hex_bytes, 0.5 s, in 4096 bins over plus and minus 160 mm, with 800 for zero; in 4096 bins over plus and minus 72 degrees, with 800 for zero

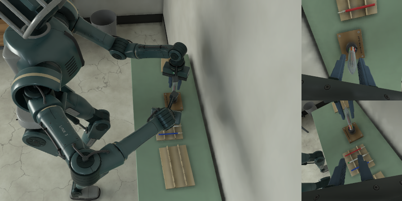R 63 964 688, 10 75 65, 98 2 -17, 28. L 107 1029 891, 0 100 -2, -94 0 34, 28. Base. Camera 1154, 0 79 62, 100 0 0

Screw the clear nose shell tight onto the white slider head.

800800800800800800BFB8008008008008007FDD2B800800800
